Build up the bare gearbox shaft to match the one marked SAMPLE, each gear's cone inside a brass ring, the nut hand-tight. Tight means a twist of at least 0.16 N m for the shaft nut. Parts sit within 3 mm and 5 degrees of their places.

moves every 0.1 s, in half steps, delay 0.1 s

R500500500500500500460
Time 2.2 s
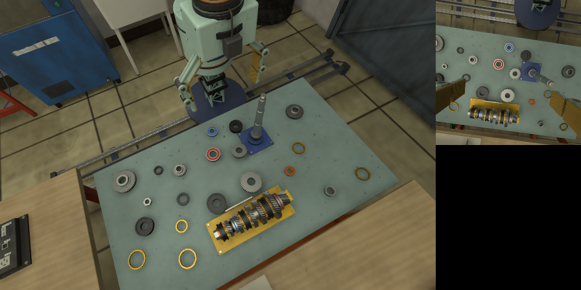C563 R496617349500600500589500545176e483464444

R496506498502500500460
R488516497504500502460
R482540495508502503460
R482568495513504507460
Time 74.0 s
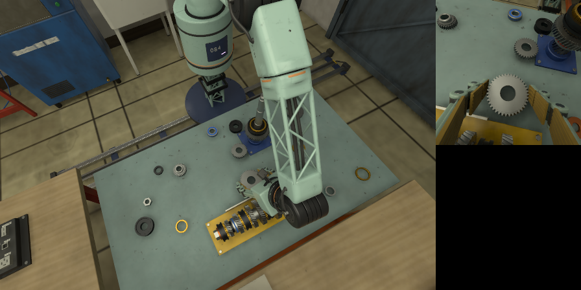C563 R518704317472585545585500553091e516556367

R489408561
R487416571
R488422575
R489416571
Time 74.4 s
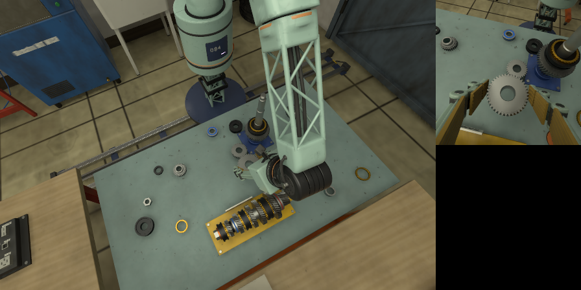C563 R516688330472586543584500554091e514532377

R496406554504500502500
R505398536
R511392517
R514390503
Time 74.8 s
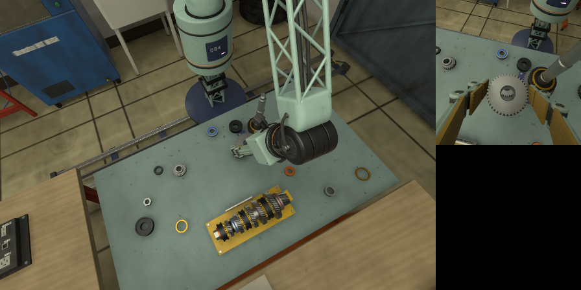C563 R515668341472586543584501554091e513514389

R516390497
R514392499
R513392507
R511394517
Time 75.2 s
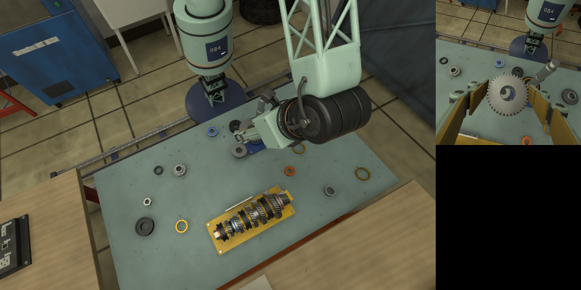C563 R519642341472585544584500554091e512504397

R515406537
R518424555
R526454574
R530480582
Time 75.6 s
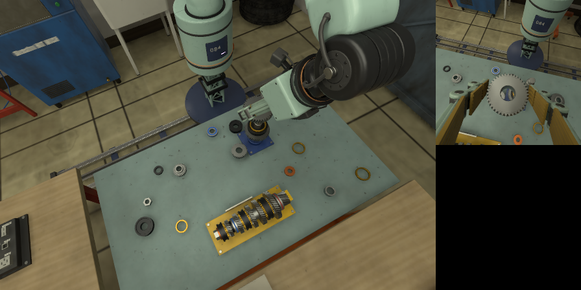C563 R522626353472586543584501554091e512491410

R528502572504502502500
R520514553
R512520529
R505520514
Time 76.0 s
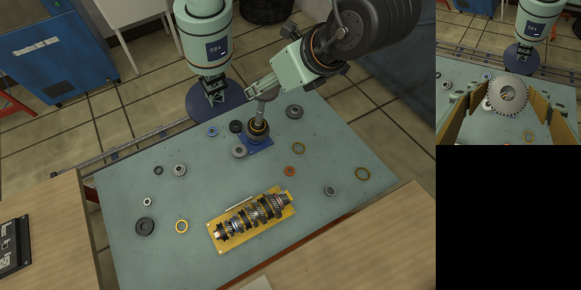C563 R527628365471585544584501554091e514488416

R502510504
hold
R500496500
hold
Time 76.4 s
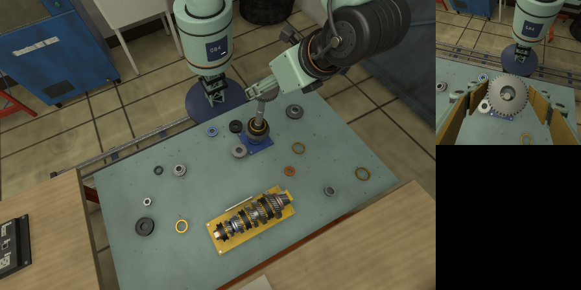C563 R527631366472585545585500553091e514488415

R500500500
R502512500
R502530498
R500550498
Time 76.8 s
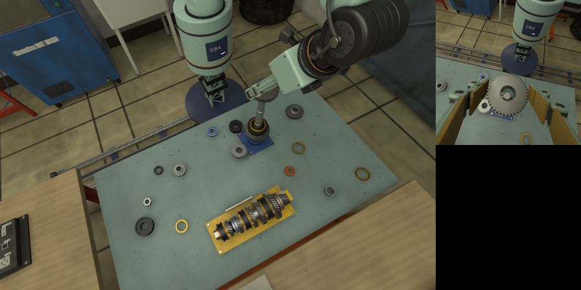C563 R527633366472585545585500553091e515490413

R500562500
R502566500
R502566498
R500566500
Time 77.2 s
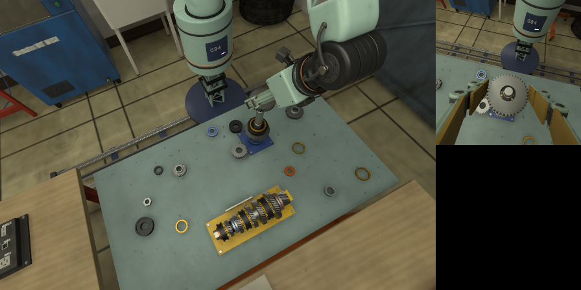C563 R527648366471584546585500553091e518497406

R500566500
R500566500
R502564498
R502556500
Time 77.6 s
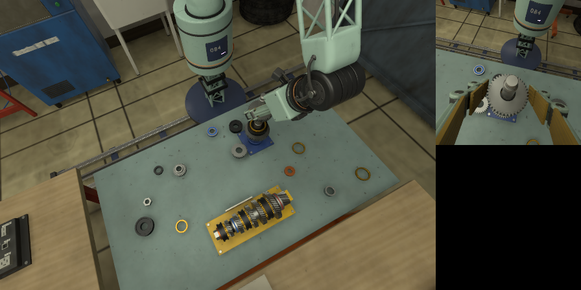C563 R527664366471584546585500553091e521506399

R500546500
R500534500
R500526498
R500524498
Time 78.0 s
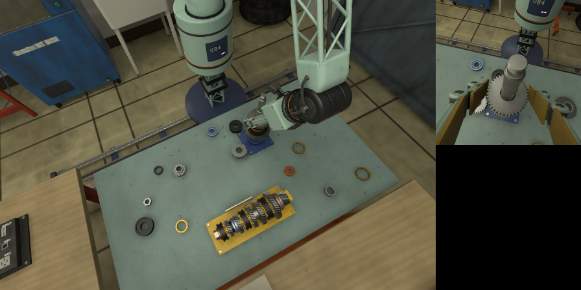C563 R527675366472584545585500553091e523511395

R500526500
R502522500
R502516500
hold
